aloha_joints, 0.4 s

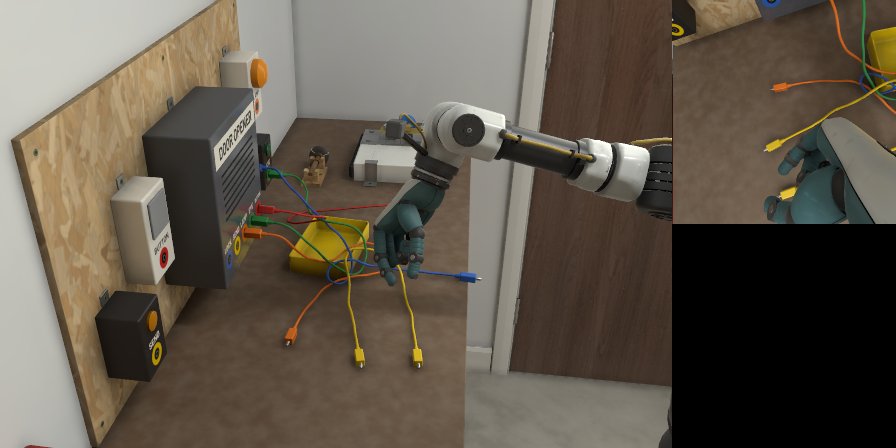R joints 12 58 100 81 -83 58, 445 -382 139, -17 75 -64, 75 -32 -57, 13, tips 15 27 124, 15 67 125, 6 44 74, -10 40 66, -21 40 59. Torso joints 388. Base. Camera 371 474 700, 17 -86 -49, -98 -18 -2
[0.217, 1.020, 1.750, 1.414, -1.454, 1.004, 0.14, 0.015, 0.027, 0.124, 0.015, 0.067, 0.125, 0.006, 0.044, 0.074, -0.010, 0.040, 0.066, -0.021, 0.040, 0.059, 0.388, 0.000, 0.000, 0.000]

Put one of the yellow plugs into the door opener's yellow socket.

[0.138, 1.044, 1.592, 1.660, -1.256, 0.254, 0.13, 0.015, 0.027, 0.124, 0.015, 0.066, 0.125, 0.006, 0.044, 0.075, -0.010, 0.040, 0.065, -0.021, 0.040, 0.059, 0.388, 0.000, 0.000, 0.000]
